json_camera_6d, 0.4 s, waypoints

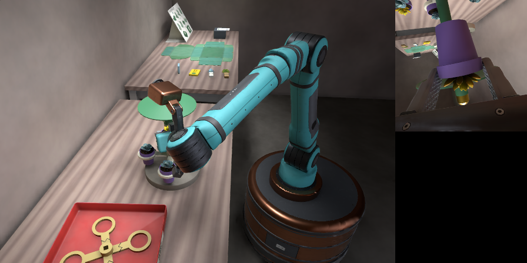R -84 3 839, -29 -18 94, -95 19 -26, 57. Base. Camera 747, -1 -83 -56
{"arm": {"position": [-0.084, 0.003, 0.839], "rotation": [0.134, 0.966, 0.222, -0.948, 0.191, -0.256], "gripper": 0.057}, "base": [0.000, 0.000, 0.000]}

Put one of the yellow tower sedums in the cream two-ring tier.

{"arm": {"position": [-0.097, -0.022, 0.874], "rotation": [0.119, 0.959, 0.258, -0.948, 0.187, -0.259], "gripper": 0.055}, "base": [0.000, 0.000, 0.000]}
